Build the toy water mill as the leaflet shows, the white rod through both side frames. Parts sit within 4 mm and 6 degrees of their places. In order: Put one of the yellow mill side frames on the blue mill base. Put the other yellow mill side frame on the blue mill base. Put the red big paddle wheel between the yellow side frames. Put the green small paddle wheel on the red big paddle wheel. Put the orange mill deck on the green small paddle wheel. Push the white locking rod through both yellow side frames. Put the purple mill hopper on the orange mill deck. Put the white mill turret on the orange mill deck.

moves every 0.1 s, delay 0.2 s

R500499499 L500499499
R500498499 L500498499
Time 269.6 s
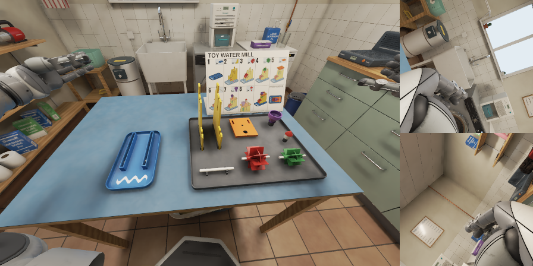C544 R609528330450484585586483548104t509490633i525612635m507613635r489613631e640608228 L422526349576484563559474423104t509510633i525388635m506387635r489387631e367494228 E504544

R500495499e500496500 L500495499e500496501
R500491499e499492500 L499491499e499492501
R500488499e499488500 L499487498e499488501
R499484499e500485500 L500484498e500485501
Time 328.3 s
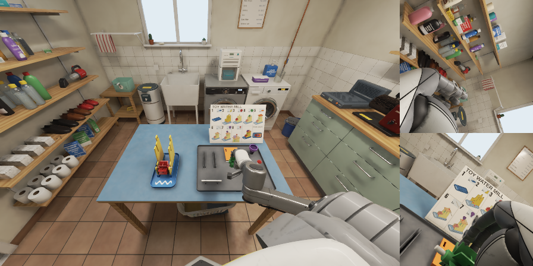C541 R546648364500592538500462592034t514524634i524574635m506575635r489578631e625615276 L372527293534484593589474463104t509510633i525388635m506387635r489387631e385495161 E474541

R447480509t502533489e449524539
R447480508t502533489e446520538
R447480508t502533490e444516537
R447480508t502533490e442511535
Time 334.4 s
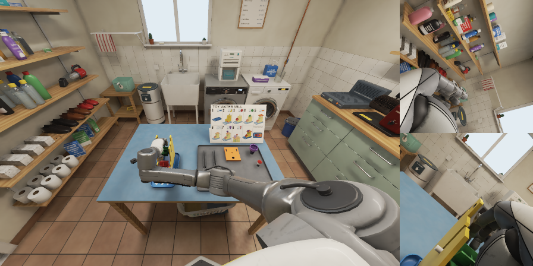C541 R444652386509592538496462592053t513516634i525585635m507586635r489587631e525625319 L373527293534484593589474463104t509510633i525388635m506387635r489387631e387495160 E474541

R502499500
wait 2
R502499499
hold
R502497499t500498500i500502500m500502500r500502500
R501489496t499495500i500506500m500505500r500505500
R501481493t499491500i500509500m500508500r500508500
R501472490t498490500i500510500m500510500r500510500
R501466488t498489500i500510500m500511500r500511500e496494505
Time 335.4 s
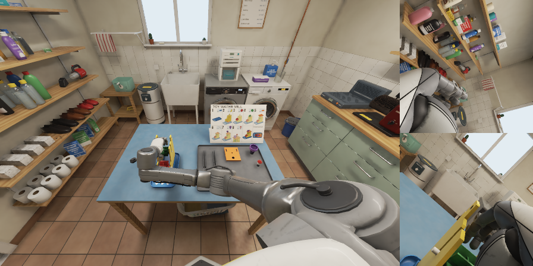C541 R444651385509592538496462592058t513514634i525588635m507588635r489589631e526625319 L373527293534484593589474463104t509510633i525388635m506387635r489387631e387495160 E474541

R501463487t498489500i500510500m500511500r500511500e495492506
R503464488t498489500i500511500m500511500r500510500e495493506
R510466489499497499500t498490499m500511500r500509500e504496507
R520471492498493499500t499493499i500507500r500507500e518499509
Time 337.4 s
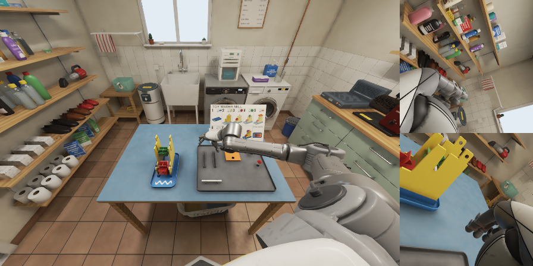C541 R518654394496599516414489550104t509490633i525612635m507612635r489613631e611596323 L373527293534484593589474463104t509510633i525388635m506387635r489387631e386495160 E474541

R555518516495482497500
R553518515494482497500
R549517513494482497500
R545516512495482498500
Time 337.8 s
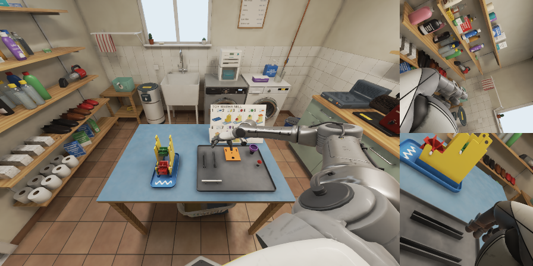C541 R541662400497600508403496525104t509490633i525612635m507612635r489613631e615576328 L373527293534484593589474463104t509510633i525388635m506387635r489387631e386495160 E474541

R536513509496486498500
R525509505497490498500
R513504503498495498500
hold
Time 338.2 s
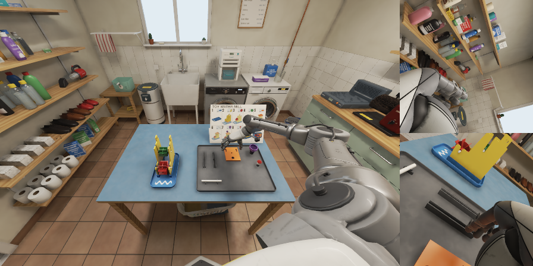C541 R557669404499600502400499503104t509490633i525612635m507612635r489613631e610582331 L373527293534484593589474463104t509510633i525388635m506387635r489387631e385495160 E474541

hold
hold
hold
hold
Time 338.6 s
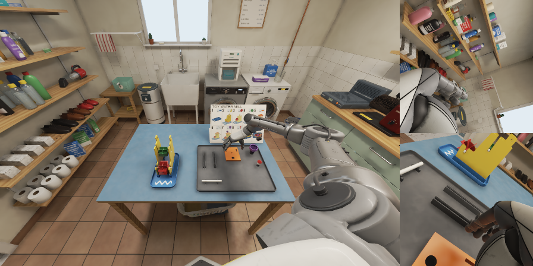C541 R559669404500600500400500500104t509490633i525612635m507612635r489613631e608583332 L373527292534484593589474463104t509510633i525388635m506387635r489387631e386495160 E474541

hold
R499499498
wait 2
R500499499
hold
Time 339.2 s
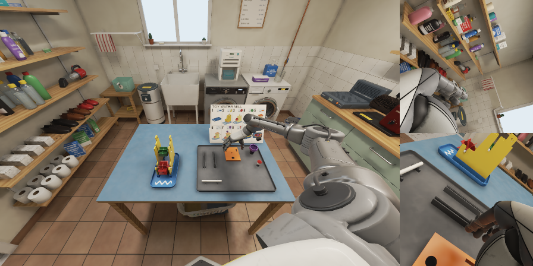C541 R559669404500600500400500500104t509490633i525612635m507612635r489613631e608583332 L373527293534484593589474463104t509510633i525388635m506387635r489387631e386495160 E474541

R500504500
R500512501
R499520502
R499523503
R500523502
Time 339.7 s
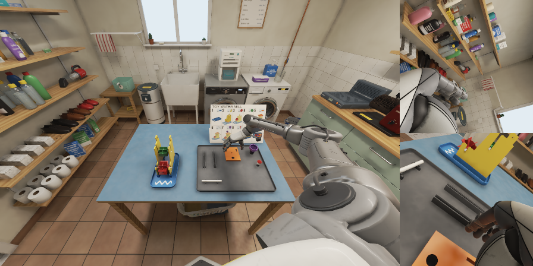C541 R559671404500600500400500500104t509490633i525612635m507612635r489613631e606585333 L373527293534484593589474463104t509510633i525388635m506387635r489387631e386495160 E474541

R500519501
R500513500
hold
R500500499
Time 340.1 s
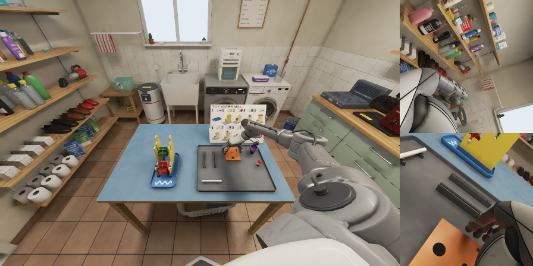C541 R559682406500600500400500500104t509490633i525612635m507612635r489613631e600591334 L373527293534484593589474463104t509510633i525388635m506387635r489387631e386495160 E474541

hold
hold
Rt501507501i500495501m500496500r500497500
Rt501508501i500493501m500495500r500495500
Rt501507501m500495500
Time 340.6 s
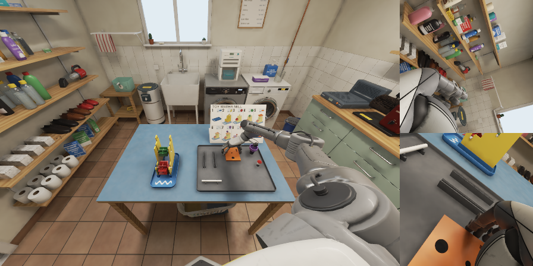C541 R559683406500600500400500500104t509490633i525612635m507612635r489613631e599593334 L373527292534484593589474463104t509510633i525388635m506387635r489387631e386495160 E474541

Rt500500501i500501500m500495500r500496500
Rt500507501i500497500m500498500r500494500
Rt501522502i499489502m500495501
Rt502537500i499482502m500492500
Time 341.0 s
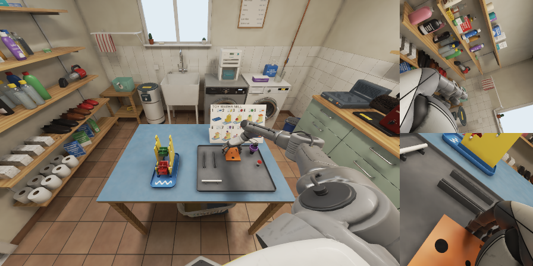C541 R559683406500600500400500500099t509493634i525609635m507607635r489607631e599593334 L373527292534484593589474463104t509510633i525388635m506387635r489387631e386495160 E474541

Rt502540499i499480502m500489500r500494501
R500494499t501538499i499479502r500493501
R500485499t501537499
R496475498t501537499
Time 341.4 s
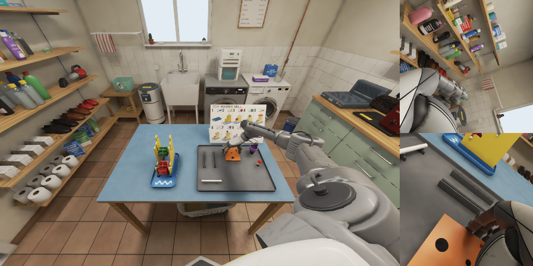C541 R559683406500600500400500500094t510497634i525607635m507608635r489608631e599593334 L373527292534484593589474463104t509510633i525388635m506387635r489387631e386495160 E474541

R489467496t501538499e514479500
R478464494t501538499e512478502
R466465492t501538499e507481503
R458467490t501538499e502484505
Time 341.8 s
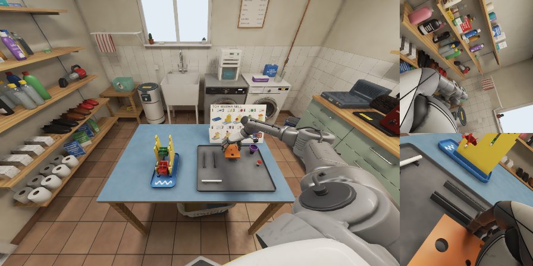C541 R556673405500600500400500500094t510497634i525607635m507607635r489607631e604587333 L373527292534484593589474463104t509510633i525388635m506387635r489387631e386495160 E474541

R456468490t501538499
R455468491t501538499
R455468490t501538499
R456468490t501538499
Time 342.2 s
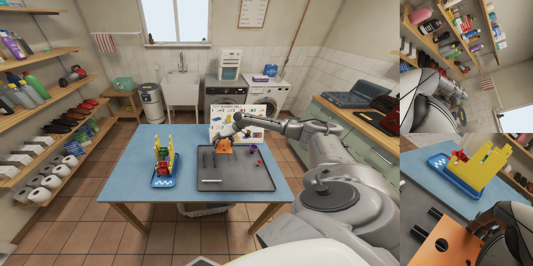C541 R539659402501600500400501500094t510497634i525607635m507607635r489607631e606579335 L373527293534484593589474463104t509510633i525388635m506387635r489387631e386495160 E474541

R457468489t501538499
R456468489t501537499e486490512
R456468490t501537499e483491513
R456468490t501537499e480493514
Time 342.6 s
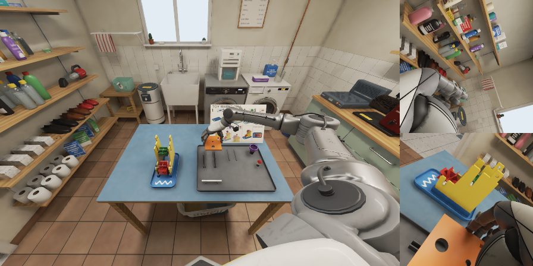C541 R520646398500600500400500500094t510497634i525607635m507607635r489607631e603574338 L373527292534484593589474463104t509510633i525388635m506387635r489387631e386495160 E474541

R456469490t501537499e479493514
R455469490t500537499e477492514
R456469491500500501500t500537499
R455471491t500537499
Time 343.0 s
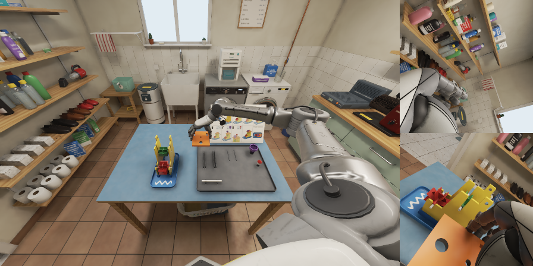C541 R501633394500600500400500500094t510497634i525607635m507607635r489607631e596570344 L373527292534484593589474463104t509510633i525388635m506387635r489387631e386495160 E474541

R452477492t500537499
R449483494t500537499
R448490496t500537499
R447496497t500537499
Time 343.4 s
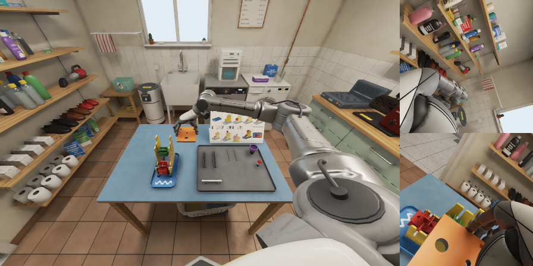C541 R480622391500600500400500500094t510497634i525607635m507607635r489607631e584568350 L373527292534484593589474463104t509510633i525388635m506387635r489387631e386495160 E474541

R446499498t500537499
R449502498t500537499e450502507
R452505499t500537499
R464509499t500537499
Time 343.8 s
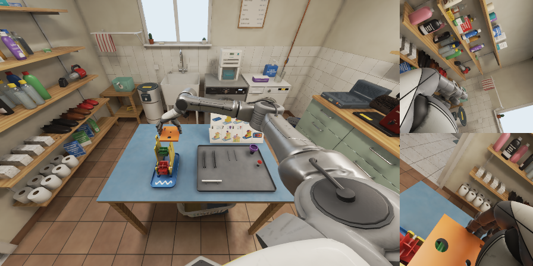C541 R458621390500600499400500500094t510497634i525607635m507607635r489607631e565570355 L373527292534484593589474463104t509510633i525388635m506387635r489387631e386495160 E474541

R482515499t500537499
R497514500t500537499
R503508500t500537499
Rt500537499
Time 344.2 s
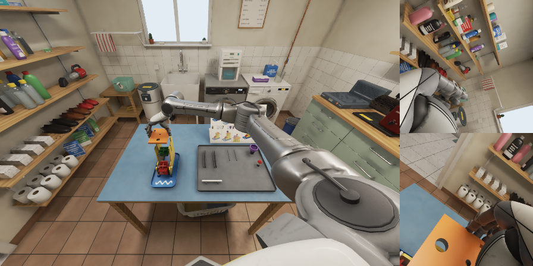C541 R445626390500600499400500500094t510497634i525607635m507607635r489607631e550572355 L373527292534484593589474463104t509510633i525388635m506387635r489387631e387495160 E474541

Rt500537499
Rt500537499
R502499499t500537499
R505499500500500502500t500537499r500492501
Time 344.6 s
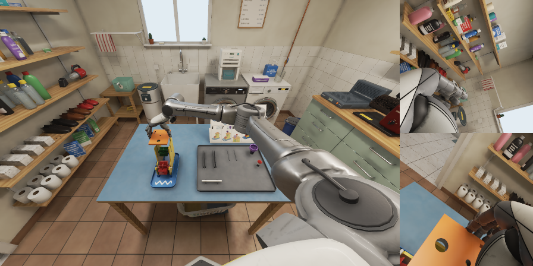C541 R445628390500600500400500500094t510497634i525607635m507607635r489607631e549574355 L373527292534484593589474463104t509510633i525388635m506387635r489387631e386495160 E474541

R507499500500500503500t500537499
R508499500500500504500t499537499
R506501500t499537499
R504504500t499537499
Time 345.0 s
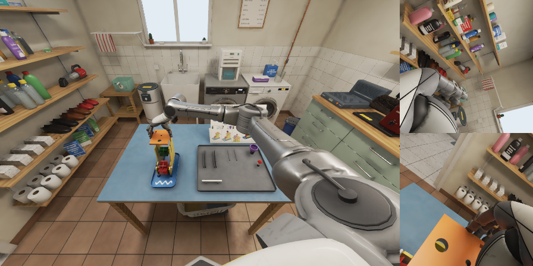C541 R446628391497600500400497500094t510496634i525607635m507607635r489607631e552574355 L373527292534484593589474463104t509510633i525388635m506387635r489387631e387495160 E474541

R502504499t499537499
R501502499t499537499
R501500499t499537499
Rt499537499
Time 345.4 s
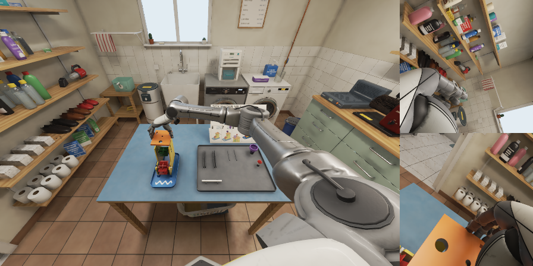C541 R447629391495600500400495500094t510496634i525607635m507607635r489607631e553576354 L373527292534484593589474463104t509510633i525388635m506387635r489387631e386495160 E474541

Rt499537499
Rt499537499
Rt499537499
R502499499t499537499
Rt499537499
R502498500t499537499
R502498500t499537499
Rt499537499
